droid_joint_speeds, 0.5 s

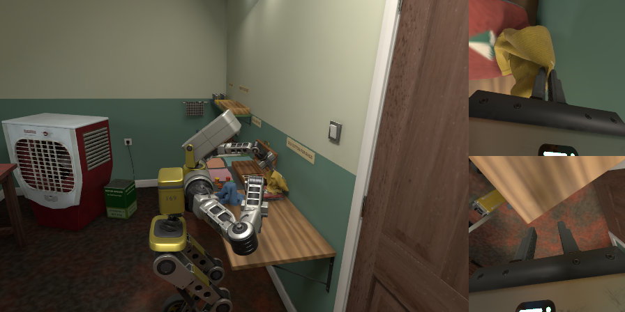R joints 84 72 -66 142 -77 103 0, 268 -242 912, 1 0 -100, 94 -33 1, 38. L joints 83 68 -75 98 -114 65 -54, 570 371 927, 64 3 -77, 77 3 64, 6. Torso joints 302. Base. Camera -30 -1246 1570, 19 93 -31, 98 -19 3

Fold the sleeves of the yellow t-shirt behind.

[0.00, 0.00, 0.00, 0.00, 0.00, 0.00, 0.00, 0.65, -0.12, 0.16, -0.03, 0.22, -0.09, -0.10, 0.13, 0.95, 0.000, 0.000, 0.000, 0.000]
